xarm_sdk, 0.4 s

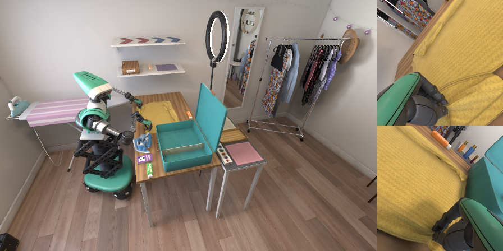R 489 -24 800, 0 0 -100, 100 0 0, 0, tips 14 38 125, 22 50 125, 8 51 126, -12 47 122, -28 49 109. L 425 434 809, 3 20 -98, -100 -5 -4, 0, tips 15 -39 125, 21 -52 126, 3 -47 125, -13 -47 122, -28 -49 110. Base. Camera 469 -1548 1895, 23 78 -58, 96 -27 2
right.set_servo_cartesian([489.3, -23.8, 800.1, 179.7, -0.1, 90.2])
right.set_gripper_position(0)
right.move_thumb(13.9, 38.0, 124.9)
right.move_index(21.6, 49.8, 125.5)
right.move_middle(8.3, 51.0, 125.6)
right.move_ring(-12.5, 47.0, 121.5)
right.move_little(-27.8, 49.4, 109.2)
left.set_servo_cartesian([425.3, 434.5, 808.8, -177.7, 11.6, -86.5])
left.set_gripper_position(0)
left.move_thumb(14.8, -39.3, 124.7)
left.move_index(21.0, -51.6, 125.8)
left.move_middle(3.2, -47.2, 125.4)
left.move_ring(-12.5, -47.2, 122.0)
left.move_little(-28.0, -49.0, 109.5)
base.move(0.0, 0.0, 0.0)

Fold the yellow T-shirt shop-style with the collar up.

right.set_servo_cartesian([498.6, -23.9, 815.6, 180.6, 0.0, 90.2])
right.move_thumb(20.9, 81.0, 100.8)
right.move_index(18.3, 26.0, 113.6)
right.move_middle(4.7, 37.9, 118.5)
right.move_ring(-12.4, 46.9, 121.1)
right.move_little(-27.8, 49.9, 109.1)
left.set_servo_cartesian([443.0, 434.2, 841.5, -178.7, 11.1, -87.2])
left.move_thumb(20.9, -80.4, 100.3)
left.move_index(18.9, -28.0, 113.8)
left.move_middle(5.5, -35.2, 118.4)
left.move_ring(-12.5, -47.1, 122.0)
left.move_little(-27.9, -49.0, 109.5)
